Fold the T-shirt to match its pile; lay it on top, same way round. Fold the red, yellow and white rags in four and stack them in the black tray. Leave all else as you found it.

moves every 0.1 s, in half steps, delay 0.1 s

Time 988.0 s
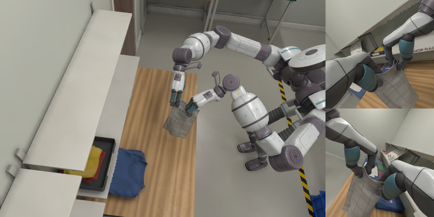C553 R541757449503594467472469409000t521549653i530567655m506567654e612744574 L559758437468594492576531557000t520449652i530432654m506433653e668756375

R508506457507478495500t502519493i500485494 L519504478507476495500t502491497i499507497e500492502
R508506457509478496500t503521492i500484493m501495497 L517506477507476495500t502492498
R508506455509478496500t503523491i499482493m501494497 L517508477507476495500
R510508457509480496500t503524490i498482492 L517508479507476495500i500507498e502486500
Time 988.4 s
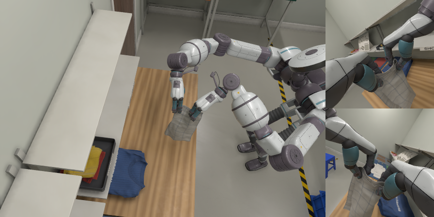C553 R543759442510596472484474405000t521549653i531566655m506566653e612745561 L563759433471595492567526570000t520449652i530432654m506433653e668755376

R509510461509482496500e509490412 L517510481507476497500e507468495
R509510467507482497500e511486414 L516508483507478497500t502491497i500508497m500502499e510462494
R510508472506482499500e513490415 L515508487507480497500t502492497e511466498
R507516477508484500500e517498416 L513512489505482495500t502489496i499509497m501503499e504476499
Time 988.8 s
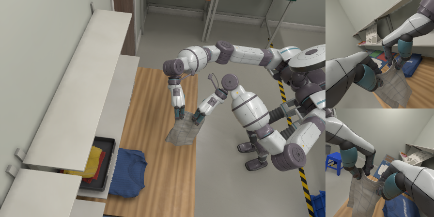C553 R545761433517597480500480402000t521549653i530567655m506566653e614743537 L567761428475597493552520583000t520449652i530432654m506432654e670749375

R506516483508486500500 L510514492505484495500t502491497i499508497e504482501
R508522492508486500500 L509522498505486497500t502492498i499507498e504482501
R508532500508486500500 L509532504505488497500m500502499e504484501
R507538506506488499500 L508536510505488497500t503489497i500509497m500503499e503480503
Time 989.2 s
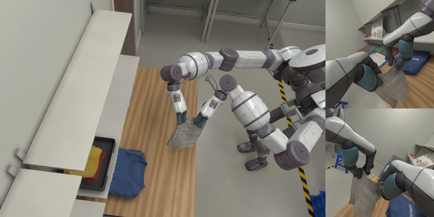C553 R547765430518597486510484402000t521550653i530567655m506566653e617744527 L569765427478597494544516589000t520449652i530432654m506433654e671746375

R504542509504492501500 L506542518505492497500t503486495i500511496m500504498e501480506
R501538523504496501500 L506538530502496498500t503484494i500513495m500505498e497474512
R502532537 L505530540t503482493i499514495m500506498e494470517
R505524552 L505524552t503479492i499516494m500507497e492458525
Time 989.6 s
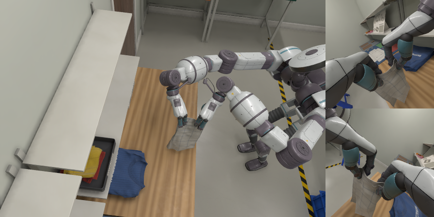C553 R548774433519598491516488402000t521550653i530567655m506566653e614748532 L571774432479598495538513592000t521449652i531432655m506433654e670740378

R506524563 L507522559t503478491i499516493e488452534
R504526562 L507522559i499517493m501507497e484466533
R503528558 L505528552e482476533
R503532550498500500500 L504534546t503480492i498515494m500506497e482480533
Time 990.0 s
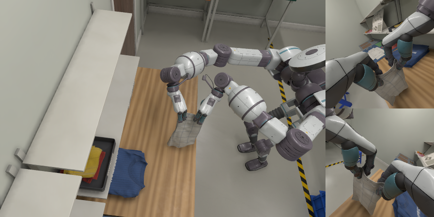C553 R550779446519598491516488402000t521550653i530567655m506566653e611753551 L572779445479598495538513591000t521449653i531433655m506434654e667732385

R504536548 L504536544t502483494i498512495m500505498e481490531
R504538548 L504536546498500500500t502481492i498514494m500505497e477502528
R504538548498500500500 L504540544t502482494i498513495e473512529
R502540546 L504540544t502489497i499509497m500503499e477504530
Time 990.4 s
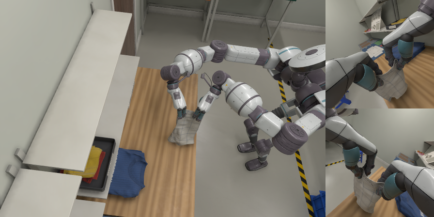C553 R550787456518598491516488402000t521550653i530567655m506566653e609758564 L573787454479598495538513591000t521449653i531433655m506434654e662732391

R502542546497500497500 L504542544500500500500t502491497i499508497m500502499e481486537
R503540544 L505540542498500502500t502489496i499510497m500503499e481488537
R502542546 L503538544t502486495i499512496m501505498e478502534
R502540546 L503540542t502487495i499511496m500504498e477512532
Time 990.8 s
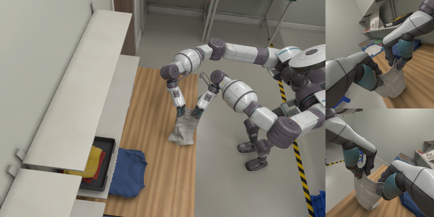C553 R551796465519597489516486402000t521550653i530567655m506566653e610764575 L573796464478597493538515591000t521449653i530432655m506434654e657731399

R504542546 L505542542t502488496i499510496
R504544544498500500500 L505544542t502486495i499511496m500504498
R503542544 L503542542t502489497i499509497m501503499
R503542542e511522543 L503542542498500500500t502488496e476512536
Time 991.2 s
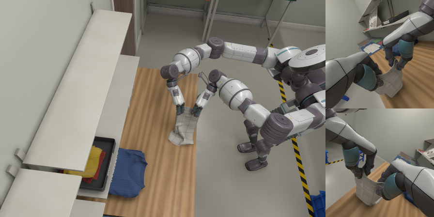C553 R552804473519597489517485402000t521550653i530567655m506566653e611769583 L574804472478597493538515591000t521449653i530433655m505434654e653734404

R503540540498502500500e510516539 L503542540t502485495i499511496m501504498e482498543
R503540540e510518537 L503538540498500502500t502487496i499510496m500504498e486488546
R501540539498500500500 L504538538t502485495i499512496e485496540
R502538537t502517494i499485495m500496499 L504538536t503483494i499513495m500505498e484508535
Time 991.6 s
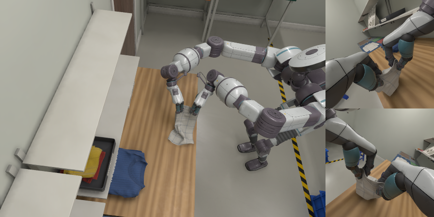C553 R552814483519597487516484403000t521550653i530567655m506566653e613774593 L574814482478597492538517591000t521449653i530433655m506434654e648735415

R502538537498500500500t501510497i500490497m500499500 L502538535498500500500t502489496i499509496m500503498
R502538535t502513496i499488496m500498499 L502538535498500502500t502487495i499510496m500504498
R502534535496500499500t502517494i499487494m500497498 L503536533498500502500t502485495i499512496
R503536531t502515495i499488495 L503534531t502489497i500510497
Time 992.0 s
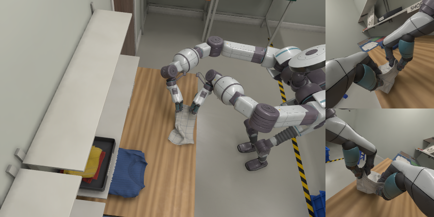C553 R553822491519597486516483403000t521549653i530566655m506566654e616780600 L575822489477597490538518591000t520449653i530432655m505434654e643739423

R501534531t502513496i500489496m500498499 L504534530498500502500m501503499
R500534527498500500500t502511496i500490496e508512518 L504532530t502488496e487516532
R501532525 L503532525498500502500m501504499e489512532
R503530525498500500500 L503532525
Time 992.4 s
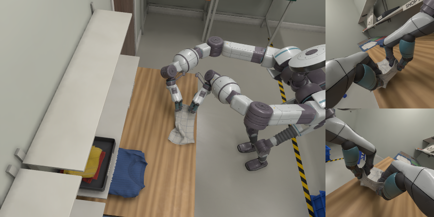C553 R553829496520597484515481403000t521549653i530567655m506566654e617783604 L575829495477597489538519591000t521450653i531433655m506434654e641743428

R503532525t501511497 L503532523498500502500
R501530523498498500500 L501528523
R501528521496498499500 L501528521498500500500
R502524519 L502526517498500500500
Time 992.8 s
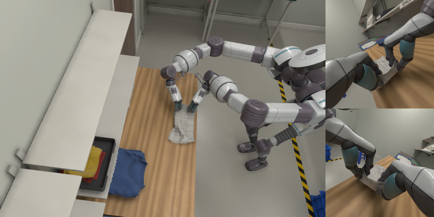C553 R553835502520596483516479403000t521549653i531567655m506566654e619786607 L576835500476596488537521590000t521450653i531433655m506435655e639747434

R501520515 L503520515
R500514510 L502514511500500502500
R501512506 L501510506
L500506502
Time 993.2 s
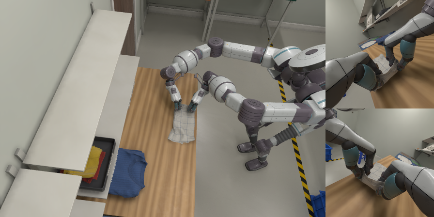C553 R554840505521596481516478404000t521550653i531567655m506566654e621789609 L576840504475596486537522590000t521450653i531433655m506435655e637751438

L500502502
hold
hold
R500500500498500500500
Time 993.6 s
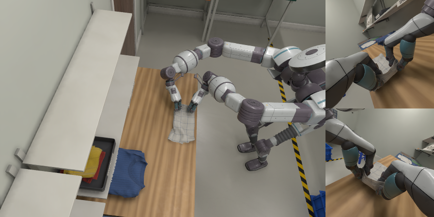C553 R554841505521596481516478404000t521550653i531567655m506566654e621789609 L576841504475596486537522590000t521450653i531433655m506435655e637751438

hold
hold
L500498498
hold
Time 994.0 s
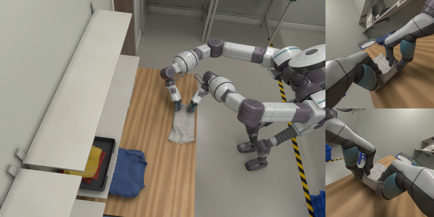C553 R554841505521596481516477404000t521550653i531567655m506566654e621790610 L576841504475596486537522590000t521450653i531433655m506435655e637751438

hold
hold
R500502502 L501504504498500500500
R501504504 L501506506
R500506508498500500500 L501506506498500502500e500494510
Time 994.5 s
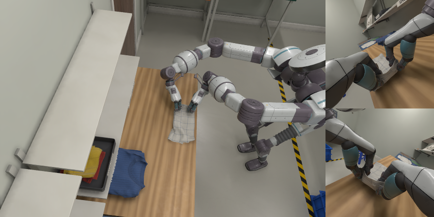C553 R554841506521596481516477404000t521550653i531567655m506566654e621790610 L576841504476596486537523590000t521450653i531433655m506435655e637752439

R500506508 L501504504
R501504504498500500500t501507498i499493498m500499500 L501502504t501492497i499506497m500501498
Rt500500499i499499499m500502500 Lt501499499i499501499m500497500
Rt500496500i499503499m500504500 Lt501504500i499497499m500495500
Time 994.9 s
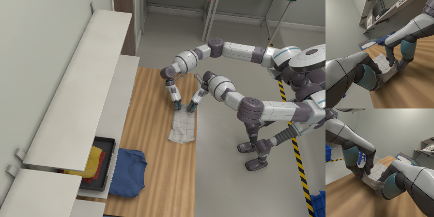C553 R554842507521596479516476404000t521549653i530567655m506567654e621791611 L576842505475596485537524590000t521450653i530432655m506434654e637751441

Rt500496500i500504499m500504500 Lt501506500i500497499m500495500
Rt501496501m500503501 Li500497499
Ri500503500 Li500498500
R500500502t500497500i500503500m500503500 Lt500503500i500497500m500497500
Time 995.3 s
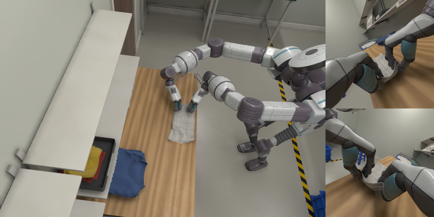C553 R554842507521596479516476404006t521545653i530571654m506571655e621791611 L576842505475596485537524590006t522455653i530429654m506429654e637751441

Re500492502 L500500502
Rm500502500
R500498500t500498500i500501500m500501500 Lt500502500i500498500m500498500
Rt500497500i500503500m500503500 Lt500503500i500497500m500497500
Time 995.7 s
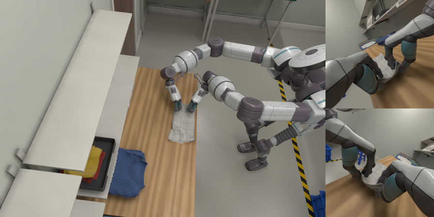C553 R554842507521596479516476404011t521542653i530574654m506574654e621790611 L576842505475596485537524590011t521458653i530427654m506426654e637751441

hold
hold
R500500502t500498500i500502500m500502500 L502498500t500502500i500498500m500498500
Rt500497500i500503500m500503500 Lt500503500i500497500m500497500
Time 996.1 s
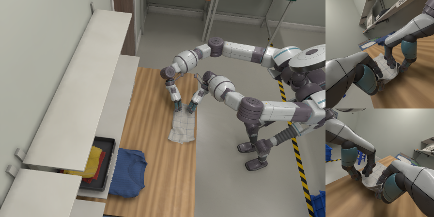C553 R554842507521596479516476404016t521540653i530577654m506577654e621790611 L576842505475596485537524590017t521461653i530424654m506423654e637751441

hold
R500498500 L500500502
Rt500498500i500501500m500502500 Lt500502500i500498500m500498500
Rt500497500i500503500m500503500 Lt500503500i500497500m500497500
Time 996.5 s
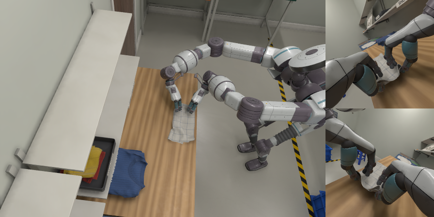C553 R554841507521596479516476404022t521537653i530579654m506579654e621790611 L576841506475596485537524590022t521463653i530421654m506421654e637751441

hold
hold
Rt501498500i500501500m500501500 Lt500502500i500498500m500498500
R500500502t501497500i500502500m500503500 Lt500503500i500497500m500498500
hold
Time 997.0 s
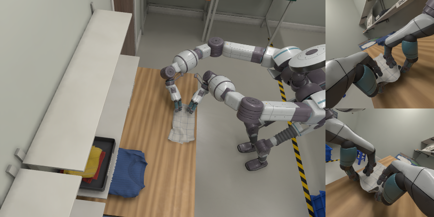C553 R554841507521596479516476404028t521534653i530582654m506582654e621790611 L576841506475596485537524590029t521466653i530418654m506417654e637751441

hold
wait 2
R502500500 L500500502
R501500506 L500500508e498512502
R501500515i500501500 L501500515m500499500e497520505
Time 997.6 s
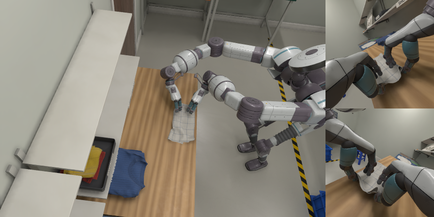C553 R554841507521596479516476404032t521532653i530584654m506585654e622790612 L576841506475596485537524590032t521468653i530416654m506416654e636752441

R501500521 L501500521e494534507
R501496525t500499500i500501500 L500498529m500499500e494540509
R503506531 L505506534498502500500e493554513
R498498534i500501500m500501500 L500500535t501501500i500499500m500499500e495550515
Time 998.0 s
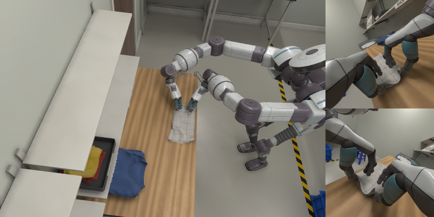C553 R554842512521596479516476404033t521531653i530585654m506585654e623789615 L577841511475596485537524590033t521469653i530416654m506415654e635760443

R503500533t500499500 L503502533e495554515
R506502530m500501500 L504502530e496548516
R502498527 L503500525t500501500e498528518
R503498525t500498500i500501500m500501500 L503500523t500502500i500498500m500499500
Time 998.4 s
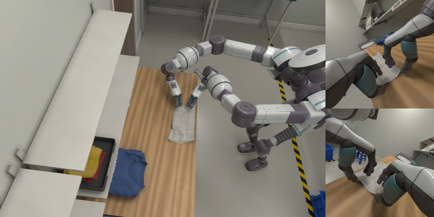C553 R554841519521596479516476404035t521531653i530585654m506586654e626789619 L577841518475596485538524589035t522470653i530415654m506414654e634769447

R505502522 L504500519
R502492519500502500500t500498500i500502500m500502500 L502492517t500502500i500498500m500498500
R502478517t500498500i500502500m500502500 L503478515t500502500i500498500m500498500e500484510
R505464515500502500500 L504464511500504500500t500502500m500497500e500466508
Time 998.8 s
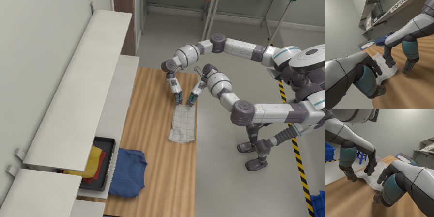C553 R555840524521596479515476404038t521529653i530587654m506587654e627788622 L578840522475596485538524589038t521471653i530413654m506413654e634769450

R508458512500504500500t500497500i500503500m500503500 L506458508t500503500i500497500m500497500e502462498
R506458508500506500500t500498500i500502500m500502500 L509460504500506500500t500502500e502470492
R506468501500508500500t500498500i500503500m500502500 L509470496500508500500t500502500m500498500e502476482
R507480495498512500500 L511480486498510500500t500502500i500498500m500498500e503484470
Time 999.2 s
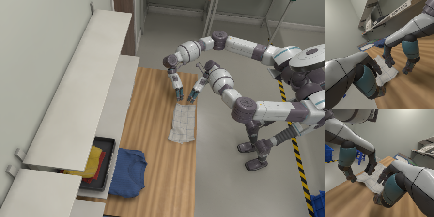C553 R556832526520596478513476404043t521526653i530590654m506590654e629785626 L579832524474595485540525588044t521474653i530410654m506410654e634763450

R508482492498516502500t500498500m500502500 L514482474498514500500e505484458
R508482490497518503500i500501500 L518482465496518499500t500502500e509466449
R509480486495522505500t500498500m500502500 L522482456496522501500m500499500e516432448
R512486484495526505500i500501500e515500524 L526486448494524499500t500502500i500499500m500499500e521426441
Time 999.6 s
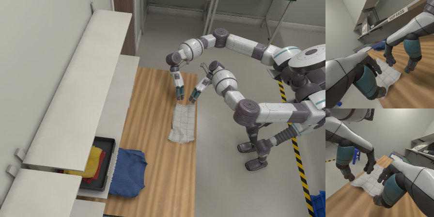C553 R557828524516596476502475403046t521525653i530591654m505592654e632784631 L582828519472595486549526583047t521476653i530408654m506408654e636758441

R512486484495530505500t501498500i500501500m500501500e530488540 L525484442494524499500m500499500e524442430
R512488482495532505500i500502500m500501500e534486542 L524488438494526499500i500498500m500499500e524460419
R515490481493532505500m500501500e532486538 L525490434494528499500m500499500e533468415
R517490479492532506500t500498500m500502500 L523490435494528501500t501502500m500498500e535466416
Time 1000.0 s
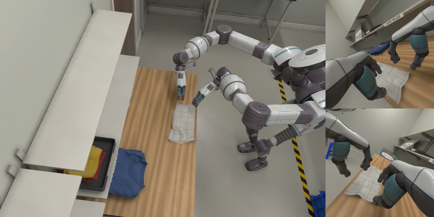C553 R559825521507595470482472406049t521523653i530593654m505593654e638782639 L587825507470594488564530571050t521477653i530407654m506407654e641745427

R516494483494532507500i500501500 L520492437494526501500
R516494485497530505500i500501500 L517494440494524499500i500499500
R518498485497530505500t500499500i500501500 L510496445494522499500t500501500m500499500e539480427
R517498487497528505500t500499500i500501500m500501500 L506500448494520499500i500499500e537484435
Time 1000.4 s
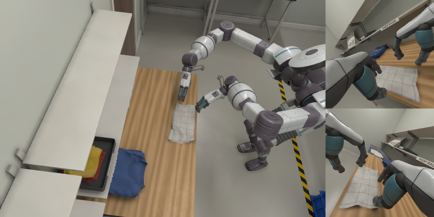C553 R563823516495594467460468414053t521521653i530594654m505595655e645776646 L592823492467594490578533553053t522479653i530406654m506405654e651738405

R519500488497526505500 L502500453496520501500e538484439
R521502490499526504500t500499500i500501500 L502500455496518501500t500501500i500499500m500499500
R523504489499526504500 L501502457496518501500
R523504489499526504500t500499500i500501500m500501500 L499504457498518502500t500501500
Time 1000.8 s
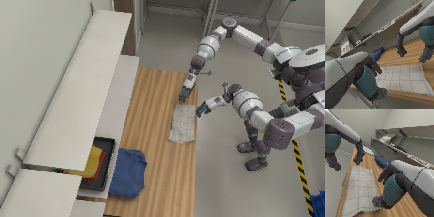C553 R567823514485593468444465425054t521521653i530595654m505596655e647773649 L593823482465593491585536539055t522479653i530405654m506404655e659736393

R523506489499526504500 L499506457498518502500e541500444
R525506487499526506500t500499500i500501500 L499506457498516502500t500501500i500499500m500499500e540500450
R527506488499526506500 L499506459498516502500e542500448
R527508490499526504500t500499500i500501500m500501500 L499510459498516502500t500501500e542506450
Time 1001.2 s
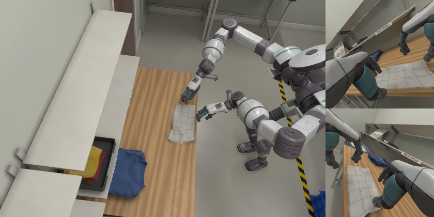C553 R571824511477593470433463435056t521520653i530596654m505596655e648776650 L593824474463593493588538529056t521480653i530404654m506404655e666736384

R527512490501526504500t500499500 L499512457497516503500
R529512488501526504500t500499500 L499512457499516504500t500501500i499499500m500499500e548528441
R532514487501526504500t500499500e482520482 L499514459499516504500e548532443
R532516487501526506500t500499500i500501500m500501500e477520476 L499514459499516504500t500501500i500499500e547528447
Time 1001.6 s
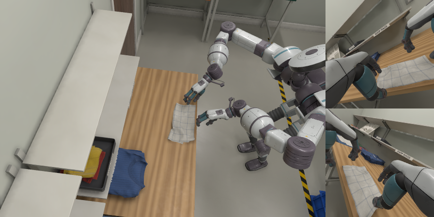C553 R578826509468592475422460452058t521519653i530597654m505597655e646783647 L593826464460592496590540516058t521481653i530403654m506403655e678740370

R533518489501526504500 L499516461499516504500e551538446
R535520489501526504500t500499500i500501500 L499518461499514504500t500501500i500499500m500499500e551550448
R536520487501528504500 L499520461499514504500e549542454
R538524488503528505500t500499500i500501500m500501500 L499522461499514504500t500501500e548530461
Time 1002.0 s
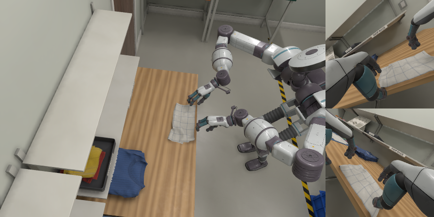C553 R584829508462590481416457466059t521518653i530598654m505598655e643787643 L592829457457590499590543506059t521481653i530403654m506402655e686747362

R537524490503526503500 L497520460499514504500
R539528490503526503500t500499500 L498524463499512504500t500501500i500499500
R537522492503524503500 L495520466501510504500
R532524493503522503500 L498522471502510502500
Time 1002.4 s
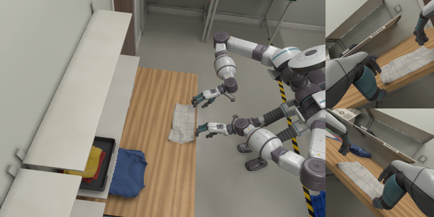C553 R592834506456589489413454483060t521518653i530598654m505599655e636795633 L592834448455589502589545496060t521482653i530402654m506401655e696752355

R524520495503516503500 L499516479500508502500
R517516496504510501500 L499510485500504502500
R509510498e492502482 L499506494
R502506498502502498500 L498502498
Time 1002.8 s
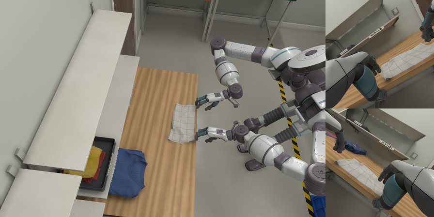C553 R597837505453588495412453493061t521517653i530598654m505599655e632801625 L592838444454588504588547491061t521483653i530401654m506401655e701756351

R500502500
hold
hold
R499502504 L497502503
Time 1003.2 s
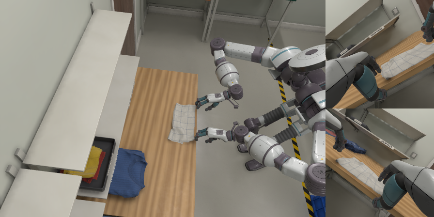C553 R597838505453588497412453493061t521517653i530598654m505599655e631801624 L591838443453588504588547491061t521483653i530401654m506401655e701756351

R496504509 L494504507t500501500m500499500
R493508515 L491508512
R490510516m500499500 L490512518500498500500e475504513
R490512518 L487514522500496500500e467506517
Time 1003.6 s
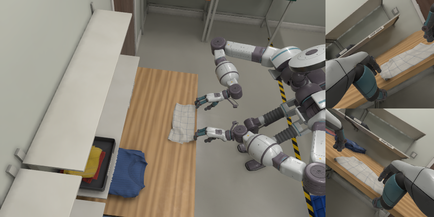C553 R596839508453588497412453493061t521517653i530598654m505599655e633801627 L590839446453588504588547492062t521483653i530401654m506401655e697757353

R489512520t500501500 L487516520t500501500i500499500e467504519
R487514520i500499500 L487516520
R488514518i499500500 L486516515500498500500
R489512514i500499500 L487512513
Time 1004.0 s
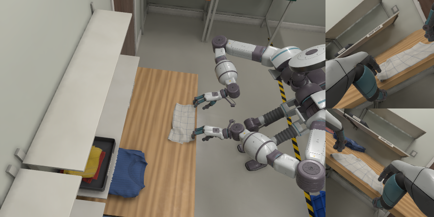C553 R594842512453588497412453493060t521518653i530598654m505598655e636800631 L587843450453588504588547494063t521484653i530401654m506400655e691759356

R489514512 L489514512m500499500
R490514510 L490514510500498502500
R490512506 L488514506
R491514504 L489514504
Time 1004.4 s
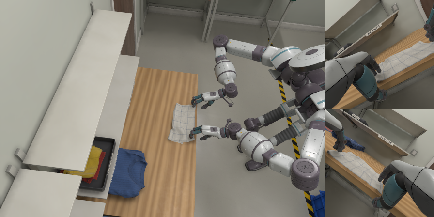C553 R591845514453588497412453493059t521518653i530597654m505598655e638801633 L584846452453588503588547494063t521484653i530401654m506400655e687761359

R491514502 L491512502
R491514502e500498500 L493512503
R493512503 L493512503
R496510501 L496512501e493500505
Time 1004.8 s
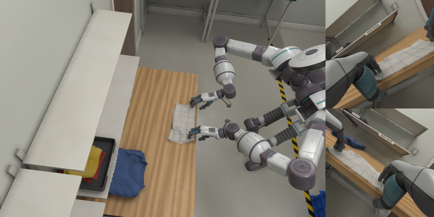C553 R589848514453588497412453493059t521518653i530597654m505598655e638801634 L582849452453588503588547495063t521484653i530401654m506400655e686763360

R498512500 L498510500
R500510500 L500508500
R500508500 L500508500
hold
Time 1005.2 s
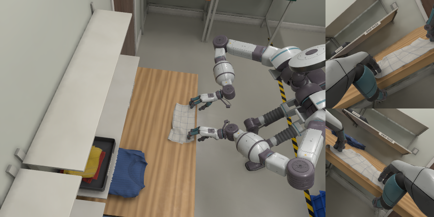C553 R589850514453588497412453493059t521518653i530597654m505598655e639802634 L582851452453588503588547494063t521484653i530401654m506400655e685764360

R500504500 L500502502
hold
L500500500
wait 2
L500502500
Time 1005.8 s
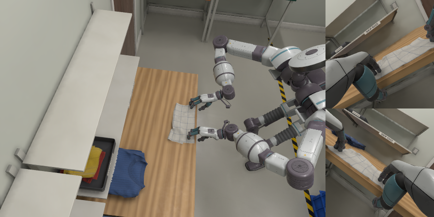C553 R589851514453588497412453493059t521518653i530597654m505598655e639802634 L582851452453588503588547494063t521484653i530401654m506400655e685764360

R500502500
hold
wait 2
R500502500 L500502500
hold
